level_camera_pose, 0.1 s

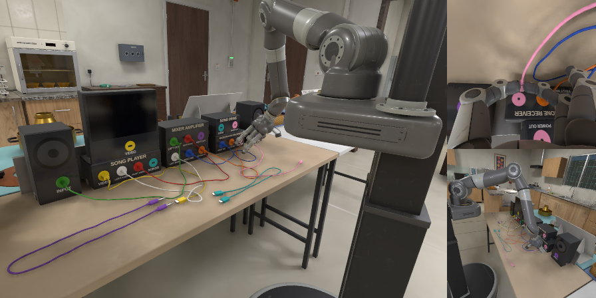R 163 396 1264, -40 87 29, -65 -5 -75, 4, tips 0 -14 158, 30 94 176, 0 13 160, -30 99 174. Base. Camera 437, 1 32 95, 100 -4 0
R541599566460587529435495425004t500500500i500500500m500500500r500500500 B500500500

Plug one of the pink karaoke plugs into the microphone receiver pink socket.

R541599566460587529435495425000t500511494i500501500m500484491r500496502
